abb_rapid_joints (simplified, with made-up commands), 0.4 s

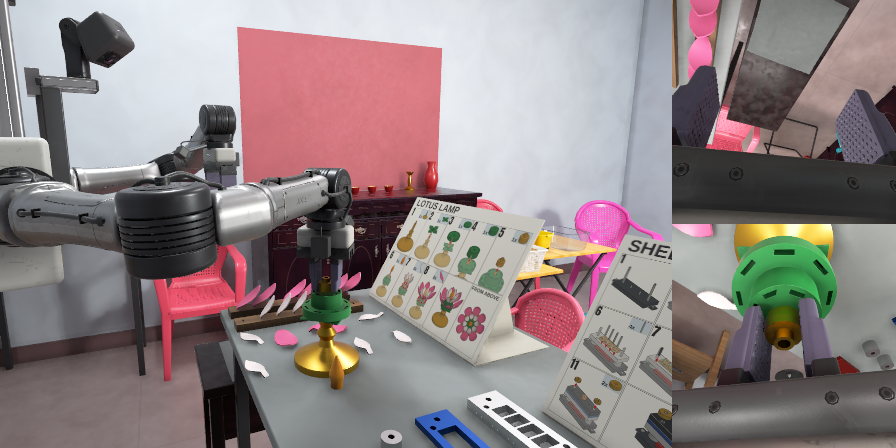R joints 92 72 -89 101 91 -94 166, 482 -454 936, -1 -1 -100, 68 -73 0, 25. L joints 92 10 -64 98 96 -115 89, 448 -18 1077, 0 0 -100, 0 100 0, 94. Torso joints 225. Base. Camera 66 -1083 1178, 56 81 -17, 82 -57 0
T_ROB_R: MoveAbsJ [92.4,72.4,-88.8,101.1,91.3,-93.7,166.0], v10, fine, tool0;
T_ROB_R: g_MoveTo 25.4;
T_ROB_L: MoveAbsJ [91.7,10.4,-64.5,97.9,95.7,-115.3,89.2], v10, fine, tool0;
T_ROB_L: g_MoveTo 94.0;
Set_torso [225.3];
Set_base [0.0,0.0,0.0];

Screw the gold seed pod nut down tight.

T_ROB_R: MoveAbsJ [92.4,72.5,-88.9,101.4,90.9,-93.4,166.0], v10, fine, tool0;
T_ROB_R: g_MoveTo 40.8;
